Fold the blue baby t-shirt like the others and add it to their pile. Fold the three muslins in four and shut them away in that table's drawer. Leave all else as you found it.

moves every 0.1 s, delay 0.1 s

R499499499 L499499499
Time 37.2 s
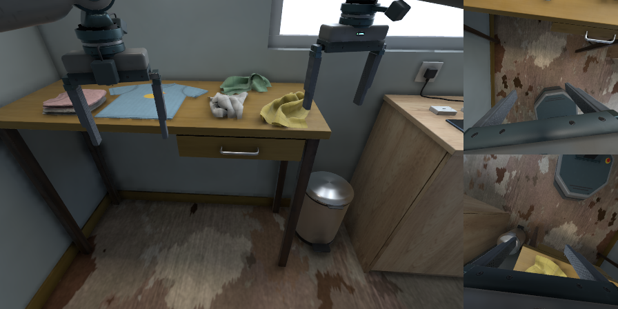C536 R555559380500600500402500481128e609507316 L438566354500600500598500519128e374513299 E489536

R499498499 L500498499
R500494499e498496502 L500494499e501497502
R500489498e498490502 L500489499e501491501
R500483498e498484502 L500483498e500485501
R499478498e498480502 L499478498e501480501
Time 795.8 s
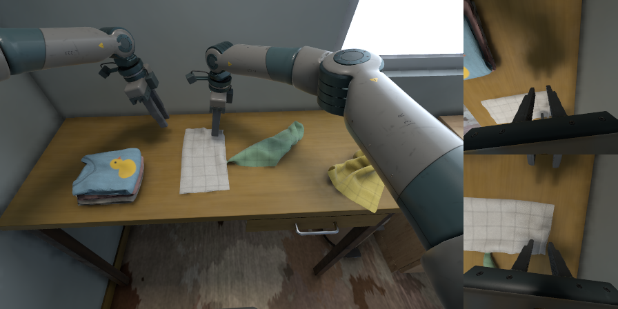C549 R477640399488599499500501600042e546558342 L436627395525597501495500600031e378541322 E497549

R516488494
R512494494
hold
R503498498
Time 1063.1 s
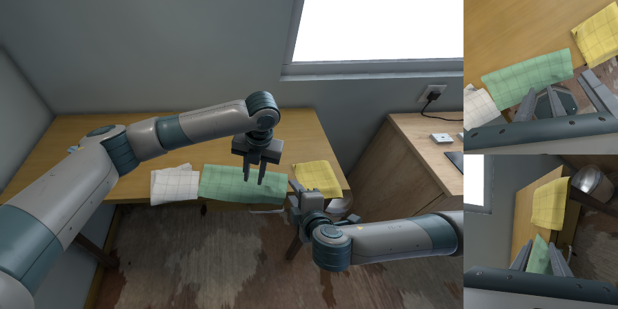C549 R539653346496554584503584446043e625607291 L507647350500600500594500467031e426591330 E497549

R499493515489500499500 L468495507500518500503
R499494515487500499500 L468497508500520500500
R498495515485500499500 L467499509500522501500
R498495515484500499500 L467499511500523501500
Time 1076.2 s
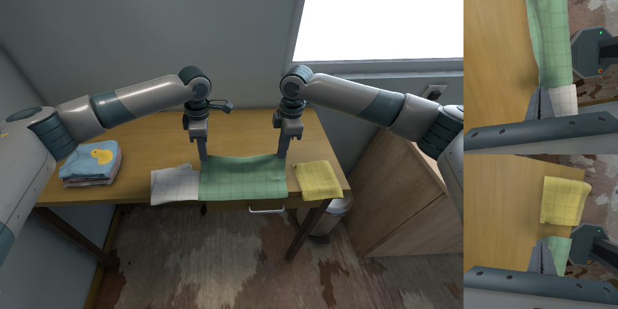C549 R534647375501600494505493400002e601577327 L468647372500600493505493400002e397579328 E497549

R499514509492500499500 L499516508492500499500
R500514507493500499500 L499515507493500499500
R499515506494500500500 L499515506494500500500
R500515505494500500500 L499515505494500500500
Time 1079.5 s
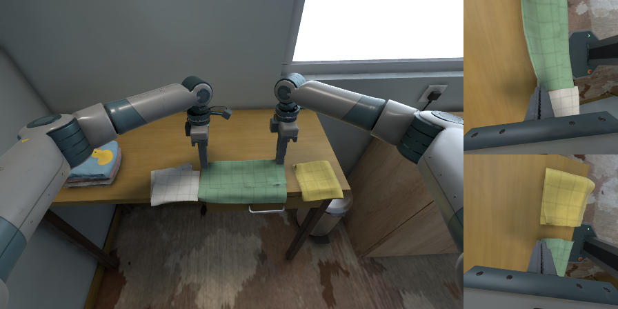C549 R534655375501598482505482402002e595581329 L468655371501598482505482402002e402583328 E497549

R500475501510500501500 L500474501510500500500
R500476499511500501500 L500475499510500501500
R500478498510500501500 L500478496509500501500
R499482497508500501500 L500482495507500501500
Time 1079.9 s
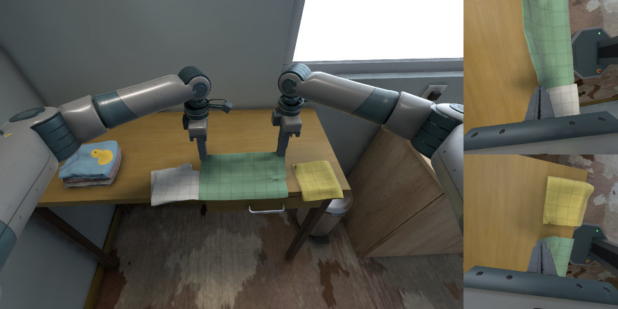C549 R534647377501600494505494400002e600577328 L468647372500600493505493400003e398579328 E497549

R499488498 L500488496505500500500
R499494498
hold
hold
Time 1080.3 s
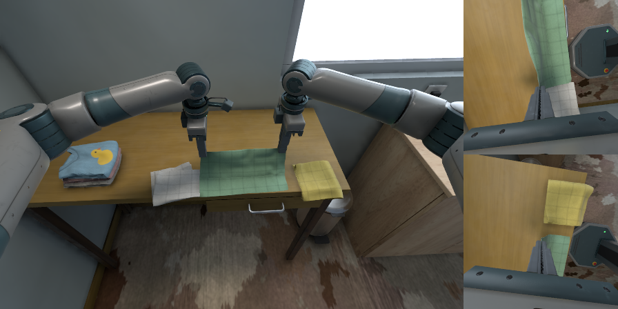C549 R534642377500600501505501400002e603575327 L468642372500600500505500400002e395577328 E497549

hold
hold
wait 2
R500497496501500499500 L499498497
R500495494502500499500 L500495494501500500500
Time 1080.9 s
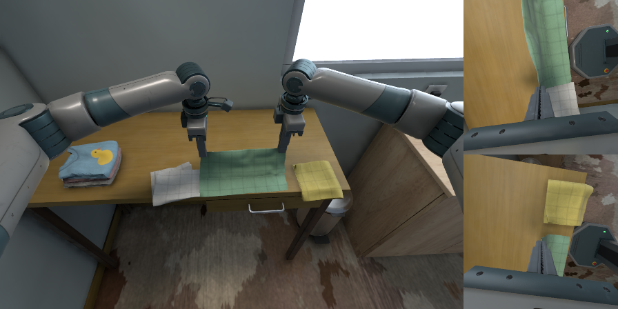C549 R534642376500600501505501400002e603575326 L468642372500600500505500400002e395577328 E497549

R500492490503500500500 L500492490503500500500
R500491487503500500500 L500490487504500500500
R500490484504500500500 L500490484504500500500e492495498
R501491482504500500500 L500491483504500500500
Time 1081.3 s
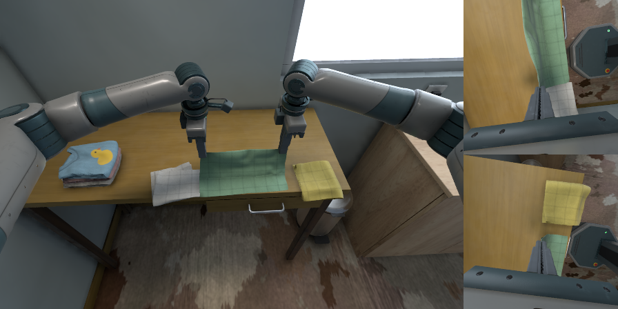C549 R534640374500600504505503400002e605575325 L468640369500600503505503400002e393576327 E497549

R500493481504500501500 L500494482504500500500
R501495480505500501500 L501496481505500500500
R500497479506500500500 L501497480506500501500
R500498478507500500500 L500497479507500501500
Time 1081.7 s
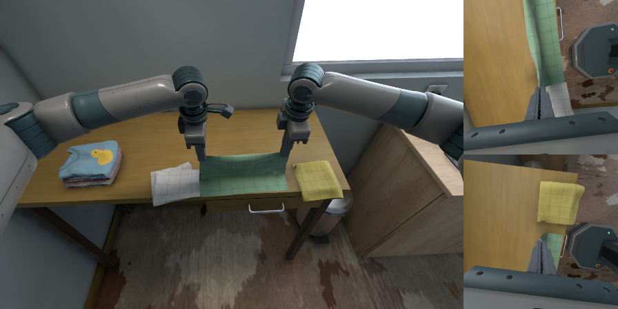C549 R534638368500600509505509401002e609574323 L468638364500600508505508400002e390575326 E497549

R500499477507500500500 L500498478507500500500
R500499476507500500500 L500499478506500500500
R500499476506500500500 L500499478506500500500
R500499477506500501500 L500499479506500501500
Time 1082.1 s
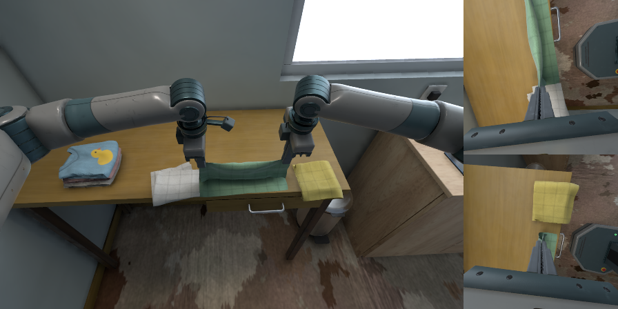C549 R534638361500598518505518402002e614575320 L469638357499599517505517402002e387576325 E497549

R500500477505500501500 L500500479505500501500
R500501478504500500500e506502495 L500501479505500500500
R500502479504500500500e506503495 L500503479504500500500
R500503480504500500500e505504495 L500503480504500500500
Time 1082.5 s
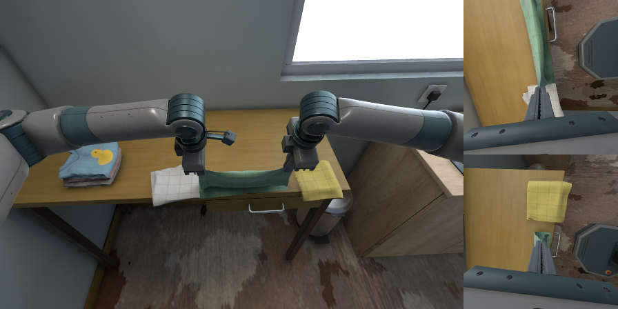C549 R534638353499597524505524403002e617577317 L469638350498597523505523403002e386578324 E497549

R500503483e504504496 L500503483
R500502486502500500500 L500502487502500500500
R500501492 L500501492
hold
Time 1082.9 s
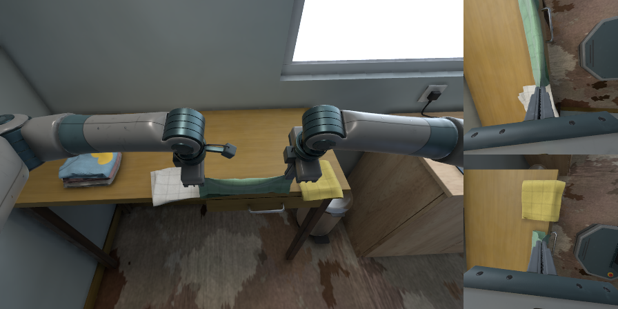C549 R534639348499596528504528404002e618577315 L469639344498596527505527404002e385579323 E497549

hold
hold
hold
hold
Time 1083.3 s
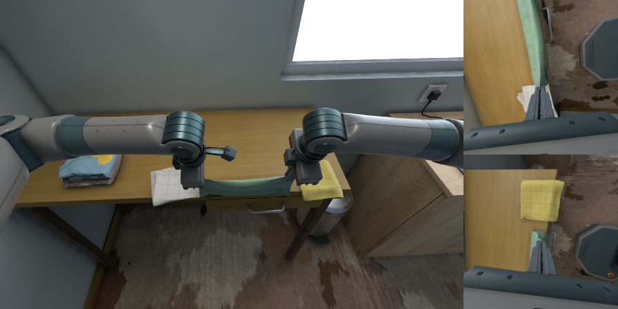C549 R534639347499596528505528404002e619578315 L469639343498596527505527404002e385580323 E497549

hold
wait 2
R499500502 L499500502
R499501506499500500500 L499502504499500500500
R499503510497500500500 L499504507497500500500
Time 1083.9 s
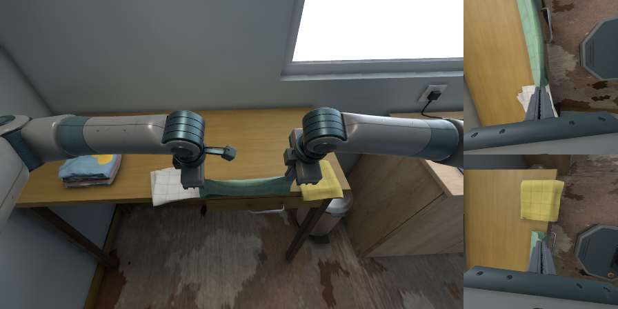C549 R534639347499596528504528404002e618578315 L469639344498596527505527404002e385580323 E497549

R499504514495500500500 L499505509495500500500
R499506517495500500500 L499506512495500499500
R499507518494500500500 L499507513494500499500
R499507518494500499500 L499509514494500499500
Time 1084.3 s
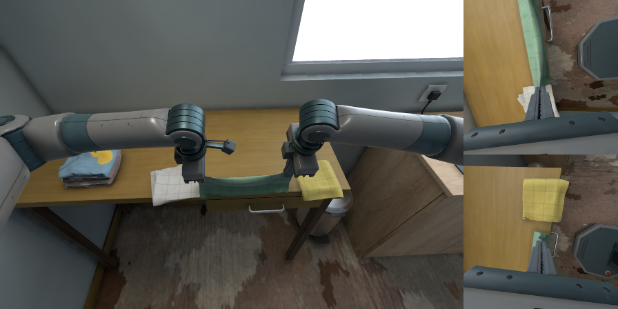C549 R534641352499597523504523403002e617578316 L469641347499598522505522403002e385580323 E497549

R499508517494500499500 L499510513494500500500
R499509516494500500500 L498511514494500500500
R500511516493500500500 L498511514493500500500
R500512515493500500500 L499512514493500499500
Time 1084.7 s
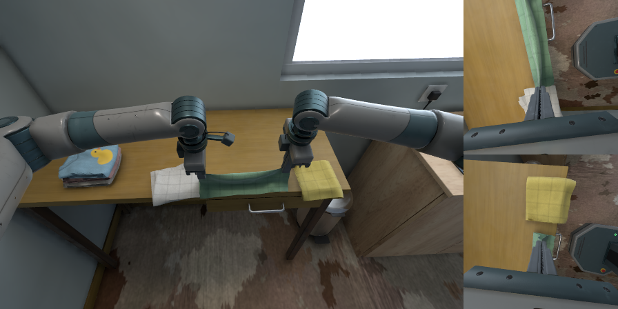C549 R534645358500599515505515401002e614578318 L468645352499599514505514401002e386581323 E497549

R500512514493500499500 L499512513493500499500
R499513513494500499500 L499513512494500499500
R499513511495500500500 L499514511495500499500
R499514510496500500500 L499514510496500500500
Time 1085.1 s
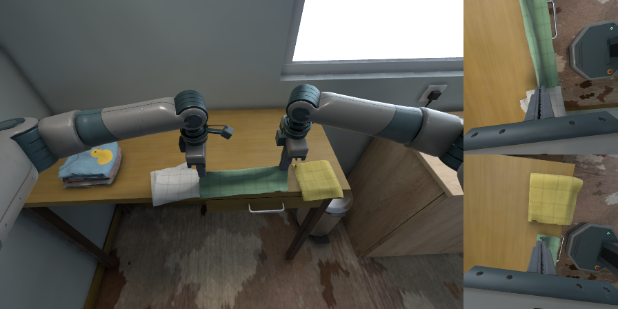C549 R534649364500600506505506400002e610579321 L468649357500600506505506400002e388582324 E497549

R500514509497500500500 L499515509497500500500
R499515508 L499514507498500500500
R499514507499500500500 L499514506e506503501
R499512505499500500500 L499512504499500500500
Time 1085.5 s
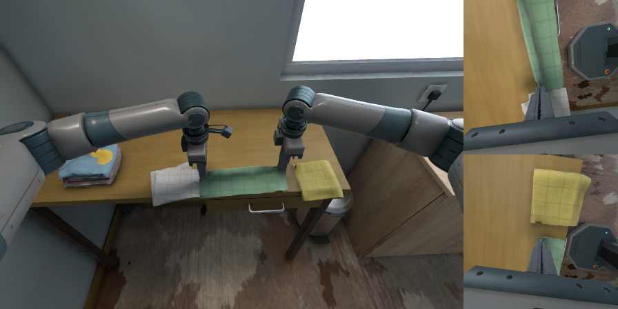C549 R534655367500600502505502400002e607581322 L468655360500600501505501400002e391584324 E497549

R500508503 L499509503
R500505501 L500505501
hold
hold
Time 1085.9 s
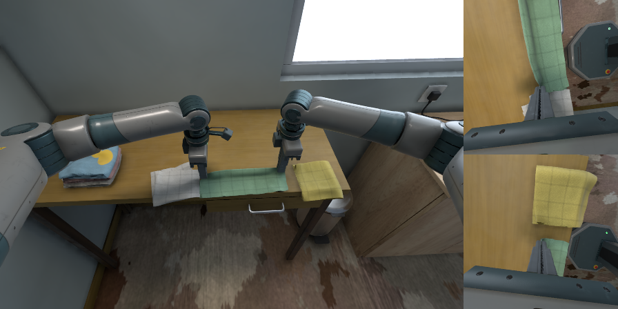C549 R534658368500600501505501400002e606583322 L468658362500600500505500400003e392585324 E497549

hold
R499498497500500500512 L500499497500500500512
R500498495500500500526 L500498495500500500526
R500497493 L500497492
R500496491500500500514 L500495490500500500514
